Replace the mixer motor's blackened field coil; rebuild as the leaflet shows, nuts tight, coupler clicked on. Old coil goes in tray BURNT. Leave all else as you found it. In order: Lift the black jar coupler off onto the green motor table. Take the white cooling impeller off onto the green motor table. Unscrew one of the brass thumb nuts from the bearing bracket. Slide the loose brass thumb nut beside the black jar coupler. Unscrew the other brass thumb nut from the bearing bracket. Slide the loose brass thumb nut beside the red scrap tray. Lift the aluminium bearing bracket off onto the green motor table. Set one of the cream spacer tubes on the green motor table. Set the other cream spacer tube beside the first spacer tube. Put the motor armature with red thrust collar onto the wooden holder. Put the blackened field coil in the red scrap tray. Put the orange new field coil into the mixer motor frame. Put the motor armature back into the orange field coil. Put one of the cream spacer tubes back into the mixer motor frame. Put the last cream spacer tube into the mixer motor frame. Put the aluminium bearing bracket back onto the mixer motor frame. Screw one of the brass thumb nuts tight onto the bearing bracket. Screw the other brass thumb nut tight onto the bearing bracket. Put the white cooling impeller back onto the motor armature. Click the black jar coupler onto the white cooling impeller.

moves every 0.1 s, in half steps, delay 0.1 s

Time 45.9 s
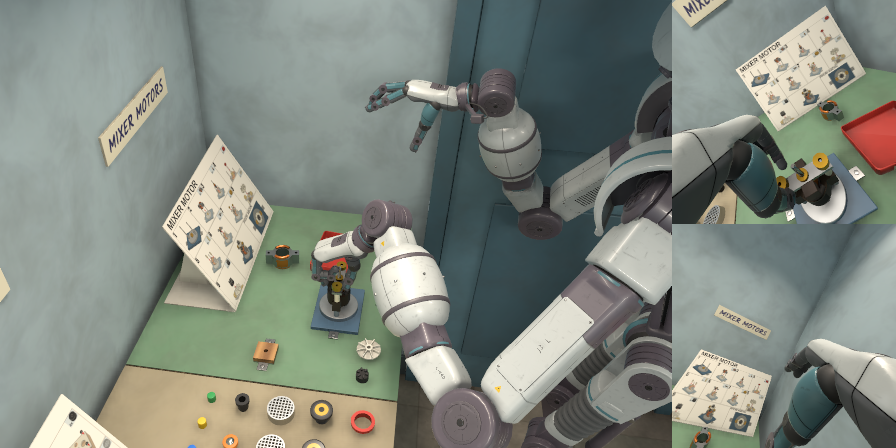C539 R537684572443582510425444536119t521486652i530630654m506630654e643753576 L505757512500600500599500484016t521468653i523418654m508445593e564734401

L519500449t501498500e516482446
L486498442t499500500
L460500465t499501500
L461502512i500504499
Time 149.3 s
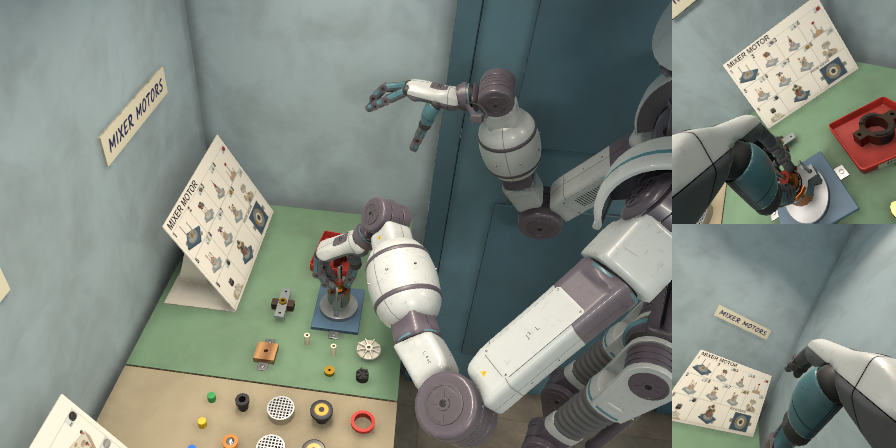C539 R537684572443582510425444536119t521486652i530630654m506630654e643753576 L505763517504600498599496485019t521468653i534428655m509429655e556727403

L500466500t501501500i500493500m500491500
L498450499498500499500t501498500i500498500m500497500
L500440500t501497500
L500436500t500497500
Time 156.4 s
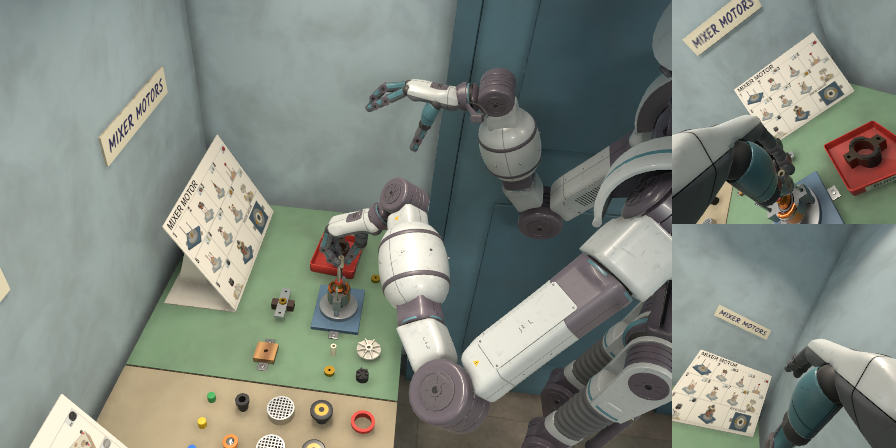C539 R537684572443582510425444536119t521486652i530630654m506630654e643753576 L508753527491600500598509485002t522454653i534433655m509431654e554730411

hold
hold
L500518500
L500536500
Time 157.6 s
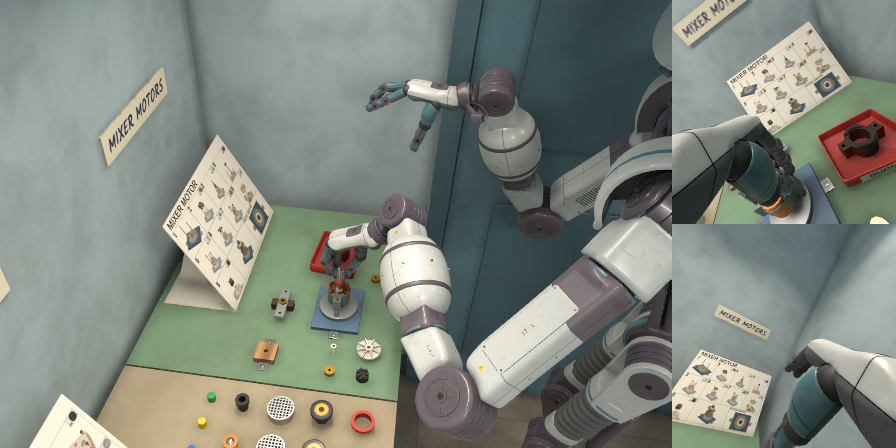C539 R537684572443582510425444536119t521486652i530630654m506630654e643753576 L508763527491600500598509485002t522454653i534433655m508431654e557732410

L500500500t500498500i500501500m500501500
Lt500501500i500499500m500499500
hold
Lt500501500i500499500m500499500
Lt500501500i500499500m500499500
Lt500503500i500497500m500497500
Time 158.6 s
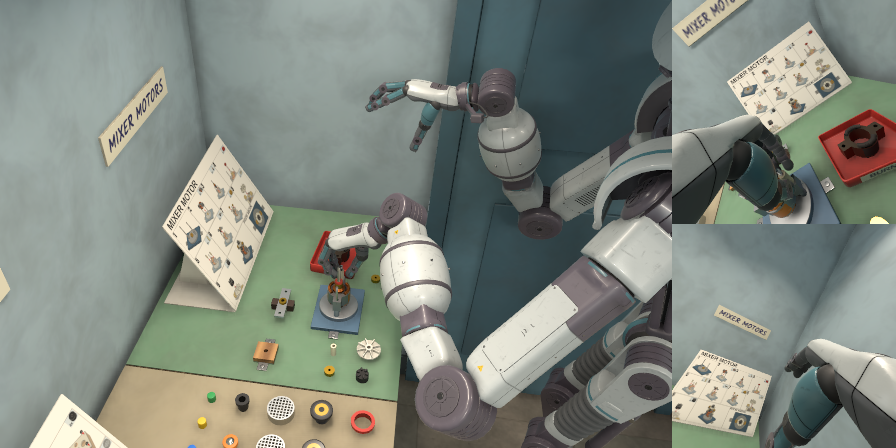C539 R537684572443582510425444536119t521486652i530630654m506630654e643753576 L508760527491600500598509485023t522463653i533420654m509420654e556732410

L499436498
L497432482i500501500e479474494
L496436463499500496500e481466474
L492464433e497466439
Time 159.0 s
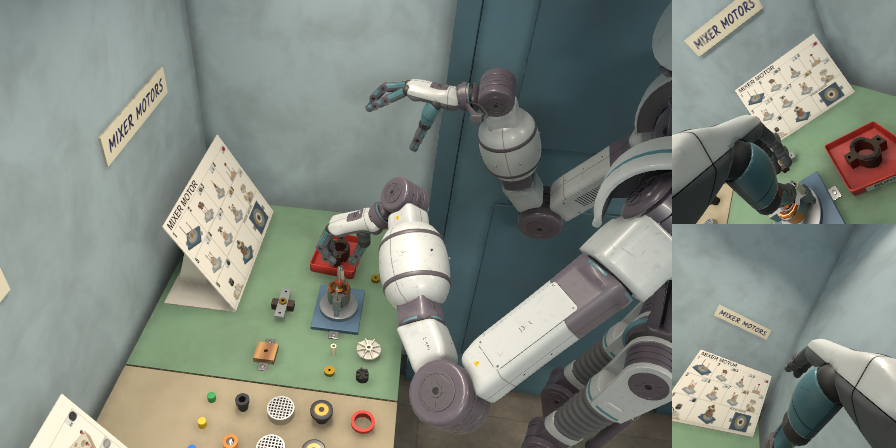C539 R537684572443582510426444536119t521486652i530630654m506630654e643753576 L508748525490600500598510485026t522465653i534419655m509419654e553727409

L492498412499500496500e515468413
L491530404499500496500
L490540407502500494500
L492554414500500494500
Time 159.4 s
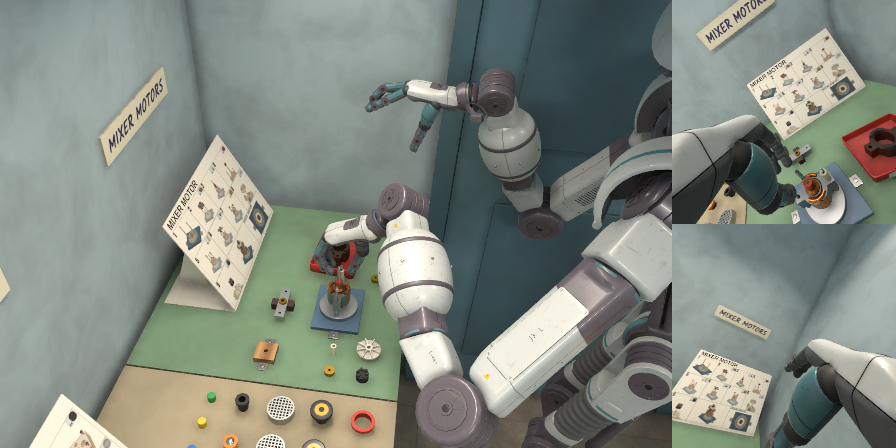C539 R537684571443581510425444535119t521486652i530630654m506630654e643753576 L506748508494600500599506485026t522465653i534419655m509419654e558721390

L491560418499500496500
L491568424499500496500
L492570429501500496500e533464430
L495574438501500496500e528470446
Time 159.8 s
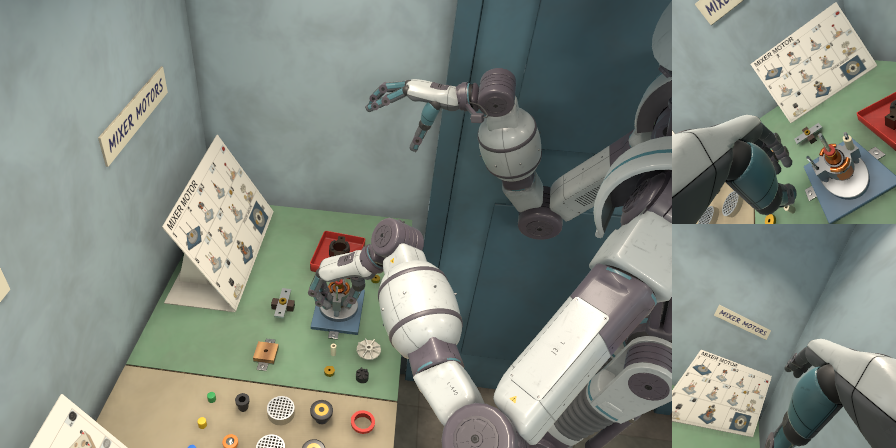C539 R537684572443582510425444536119t521486652i530630654m506630654e643753576 L505761492498600500599502485026t522465653i534419655m509419654e565714374

L494572450501500496500e524480461
L496562470
L498544485
L499522496498500499500
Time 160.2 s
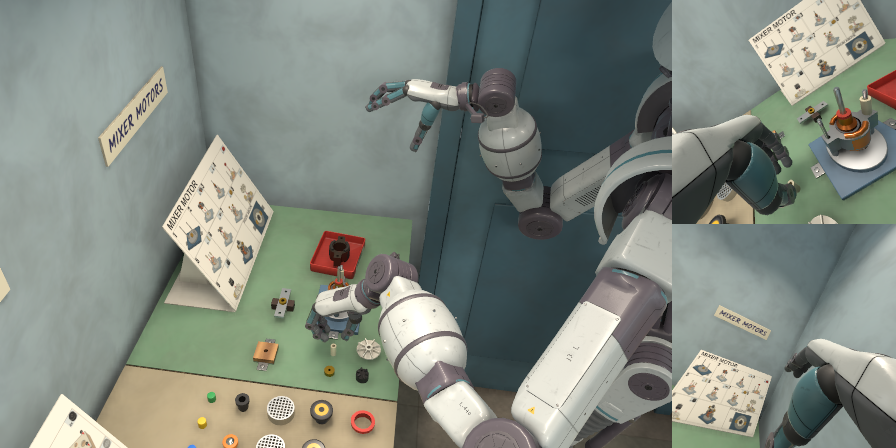C539 R537684571443582510425444535119t521486652i530630654m506630654e643753576 L504774483500600501599500485026t522465653i534419655m509419654e569712368

L501508498
hold
hold
L502514499i500501500
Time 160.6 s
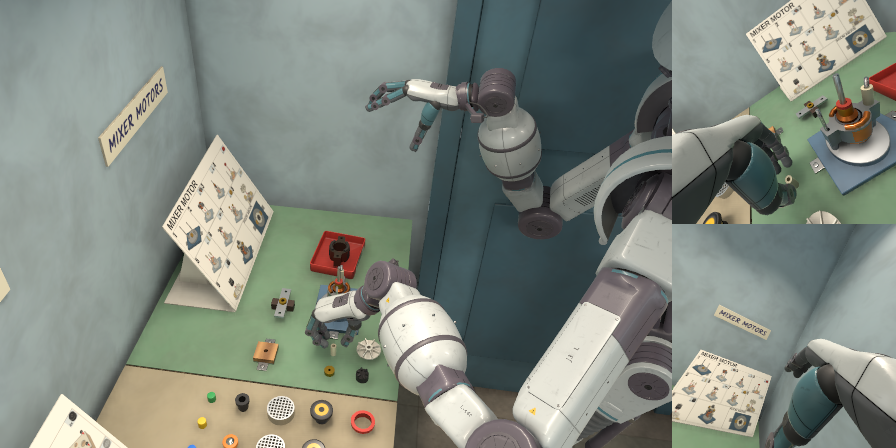C539 R537684572443582510425444536119t521486652i530630654m506630654e643753576 L504776482500600500599500485026t522465653i534419655m509419654e569713368

L504526499t500496499i500502499m500502499
L504532499t499499500i500502500m501501500
L502526501t500499500i500501500
L500516500t500497500i500502500m500501500
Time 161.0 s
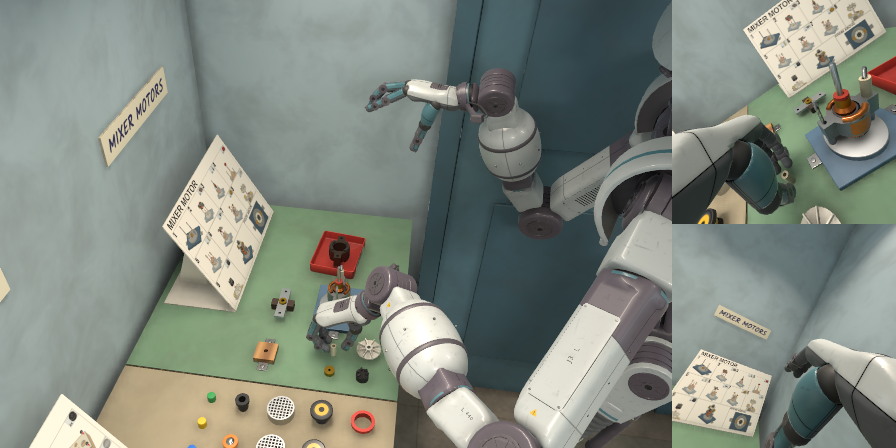C539 R537684572443582510425444536119t521486652i530630654m506630654e643753576 L505781482500600500599500485023t522464653i534421654m509420654e571715369

L500508500t500500501i500501500m500501500
Lt500499500i500501500
Lt500501500i500499500
Lt500498500i500501500m500501500
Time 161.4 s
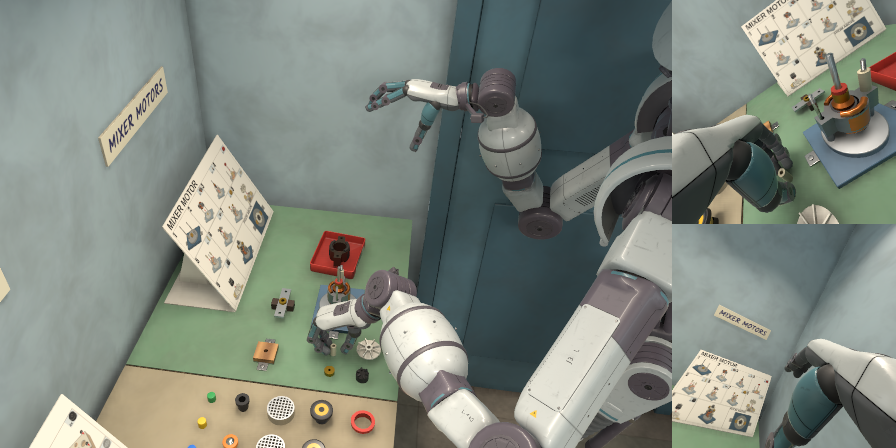C539 R537684572443582510425444536119t521486652i530630654m506630654e643753576 L505782482500600500599500485021t522463653i534422655m509421654e571715369

L502502501502500507500t500495500i500505500m500505500
L502502501503500511500i500505500
L502502501t500495500i500505500m500505500
Lt500496500i500505500m500505500
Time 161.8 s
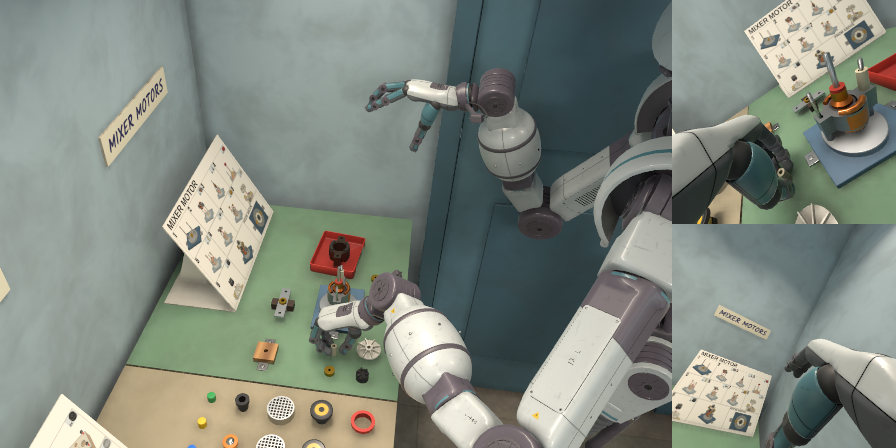C539 R537684572443582510425444536119t521486652i530630654m506630654e643753576 L505783482495600501599505485011t522458653i534427655m509426654e572716368

Lt499496500i500505500m500505500
Lt499496500i500505500m500505500
Lt499500500i500506500m500502500
Lt500498499i500501499
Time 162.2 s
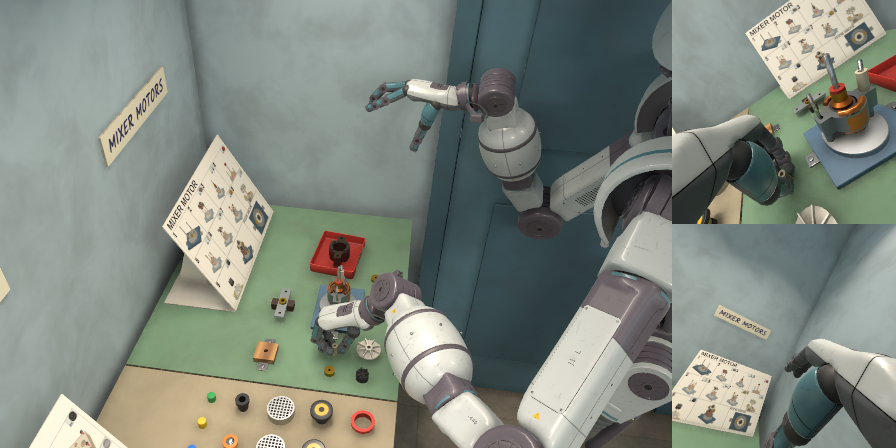C539 R537684572443582510425444536119t521486652i530630654m506630654e643753576 L505782482495600501599505485004t521456654i534432655m509430655e572716368

Lt501494498i499501499m500502499
Lt501492498
Lt501495499
hold
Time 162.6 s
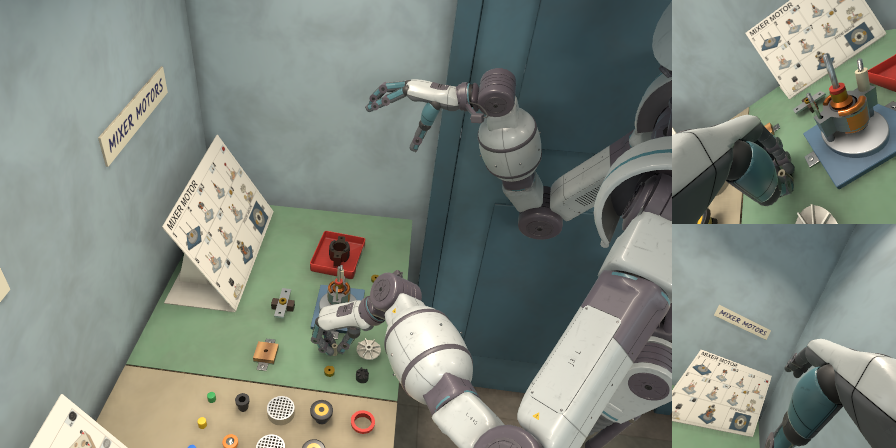C539 R537684572443582510425444536119t521486652i530630654m506630654e643753576 L505783482495600501599505485003t522454653i534431655m509430655e572716368

hold
L500492500
L499482502
L501456504
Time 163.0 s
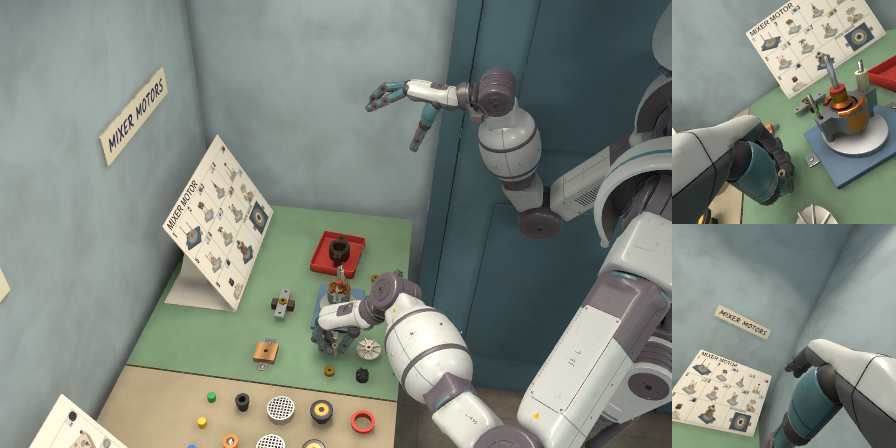C539 R537684572443582510425444536119t521486652i530630654m506630654e643753576 L505781482495600501599505485004t522454653i534431655m509430655e572715368

L501434511e481478501
L500414523e472482511
L501408538e467496526
L503414555e466514546
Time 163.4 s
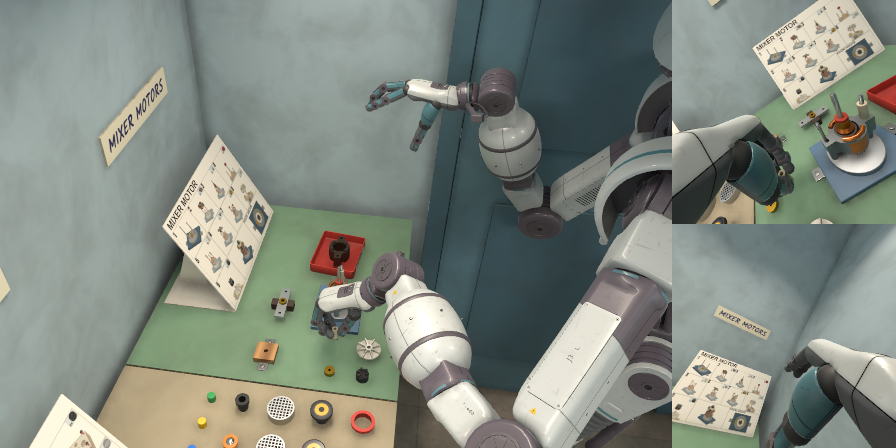C539 R537684571443582510425444536119t521486652i530630654m506630654e643753576 L505766487495600501599505485004t522454653i534431655m509430655e567712370

L501418567t500495498i500503499m499503498e461524563
L503430576
L505446576t500496499i499502499m500502499
L503464570i499502499
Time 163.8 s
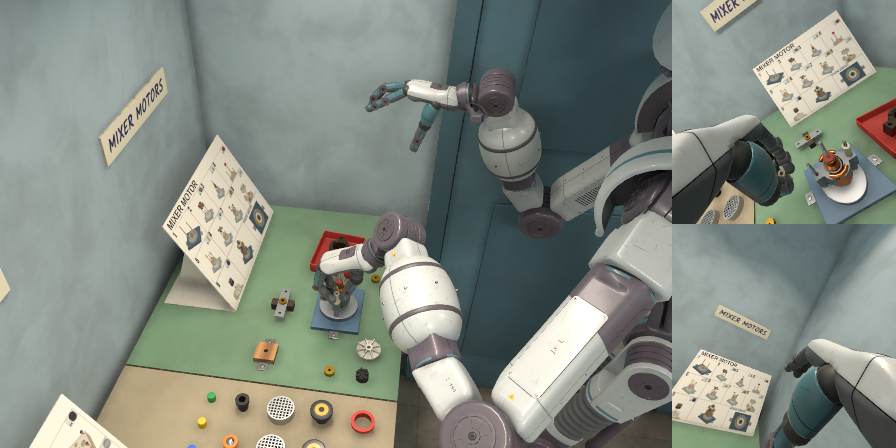C539 R537684572443582510425444536119t521486652i530630654m506630654e643753576 L506751501495600501599505485003t522454653i534432655m509431654e560718384

L501484552
L500504527
L502512509
L501512498
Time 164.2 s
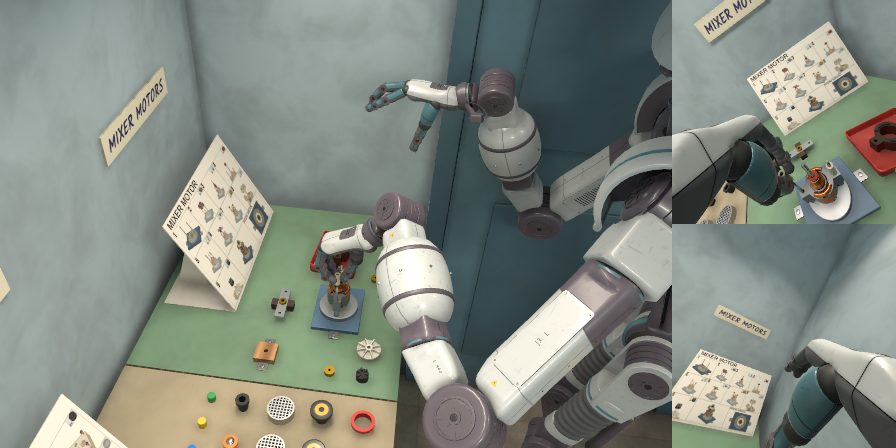C539 R537684572443582510425444536119t521486652i530630654m506630654e643753576 L506750508495600501599505485003t522454653i534431654m509430654e557722392

hold
hold
hold
hold
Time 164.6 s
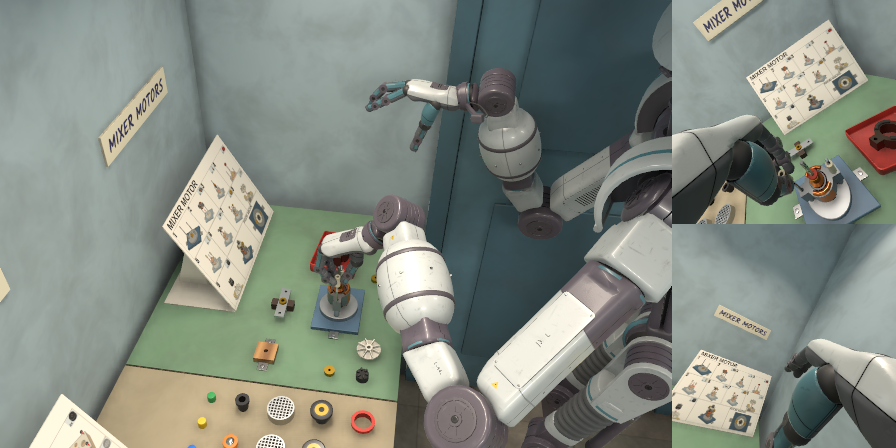C539 R537684572443582510425444536119t521486652i530630654m506630654e643753576 L506750508495600501599505485003t522455653i534431654m509430654e558722392

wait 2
L500500500498500499500
L499502502496500501500
L499504504496498501500
L499508502496498501500
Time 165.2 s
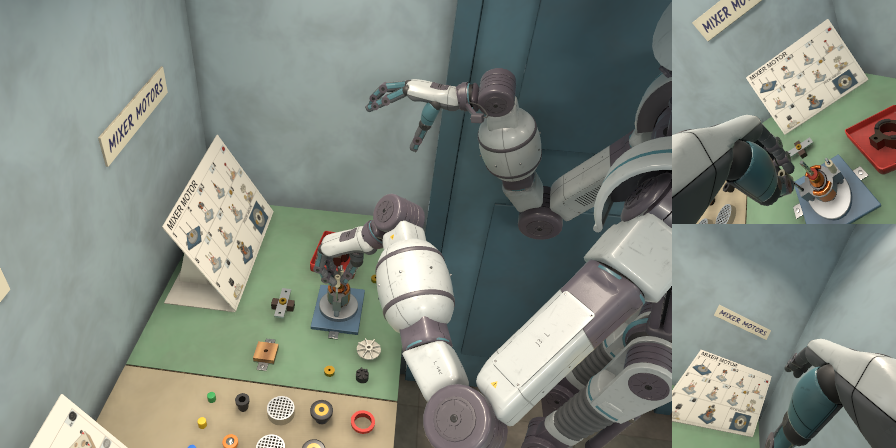C539 R537684572443582510425444536119t521486652i530630654m506630654e643753576 L506751508495600499599505485003t522455653i534431654m509430654e557723393

L499510502
L500510500
L500508500
hold
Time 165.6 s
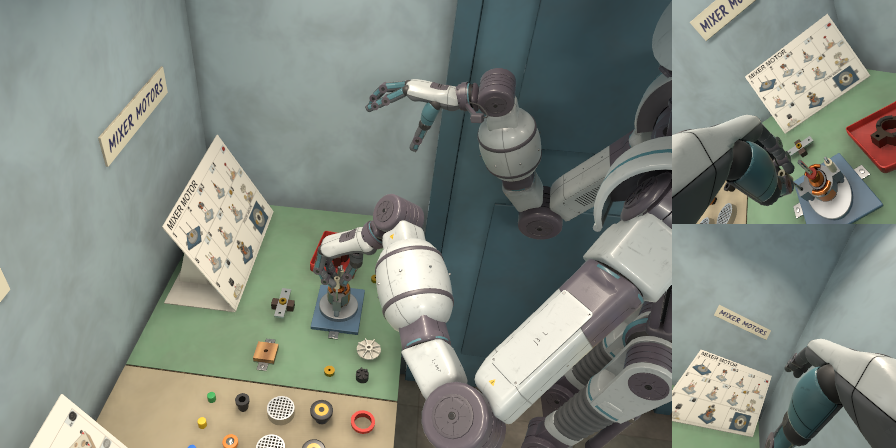C539 R537684572443582510425444536119t521486652i530630654m506630654e643753576 L505752508495600498599505485003t522454653i534431654m509430654e557723394

hold
hold
L500520500
L500538500
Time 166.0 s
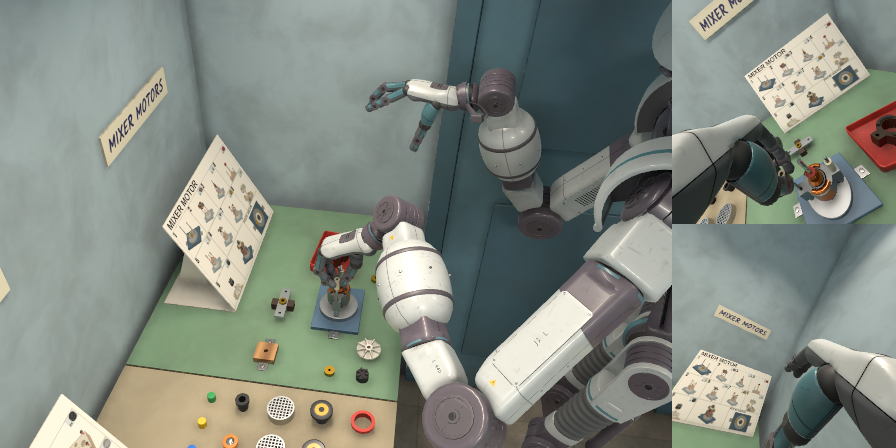C539 R537684572443581510426444536119t521486652i530630654m506630654e643752576 L505754508495600498599505485003t522455653i534431654m509430654e558724394

L502550499
L500544500e510506493
L500530500
L498514499t499496499i500501500
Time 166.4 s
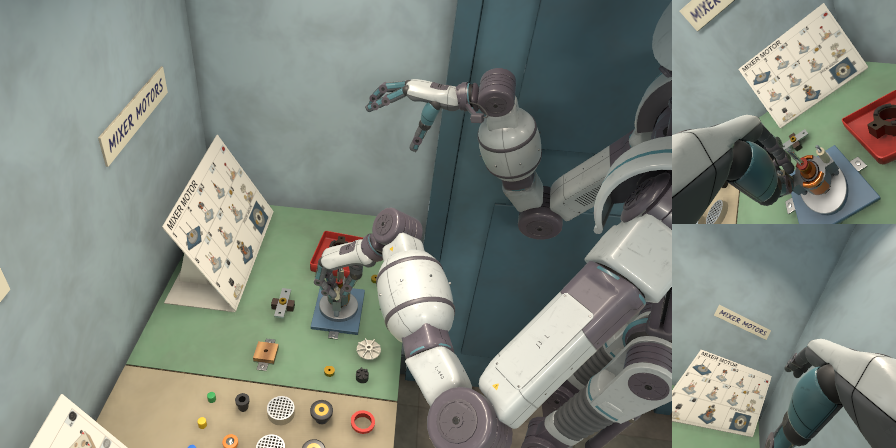C539 R537684572443581510426443535119t521486652i530630654m506630654e643752576 L506762508495600498599505485003t522454653i534431654m509430654e560725393

L500506500
hold
hold
L500500500t500498499m500501499
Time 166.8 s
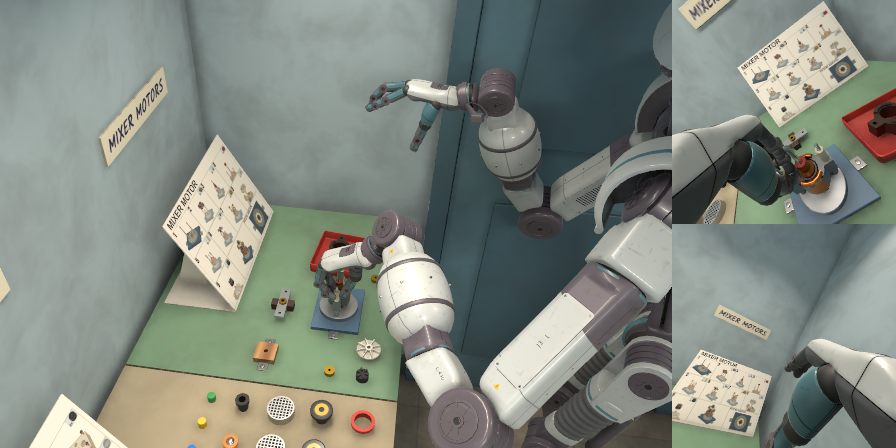C539 R537684572443582510425444536119t521486652i530630654m506630654e643752576 L506763508495600498599505485003t521454653i534431655m509430654e560726393

Lt500501500i500500499m500501500
Li500499500m500499500
Lt500501500
Lt500501500i500498500m500498500
